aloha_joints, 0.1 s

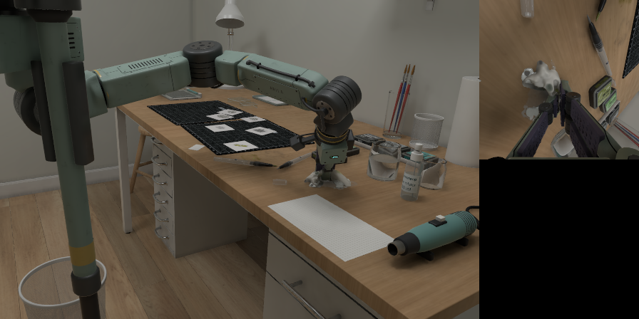R joints 40 103 98 85 -75 -105 -47, 450 -565 761, 58 3 -82, 78 28 56, 2. Torso joints 497. Camera -454 -579 1101, 91 23 -34, 25 -97 4
[0.697, 1.796, 1.702, 1.475, -1.303, -1.824, -0.828, 0.02, 0.497]

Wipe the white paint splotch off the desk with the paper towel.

[0.723, 1.793, 1.709, 1.450, -1.294, -1.829, -0.829, 0.04, 0.497]
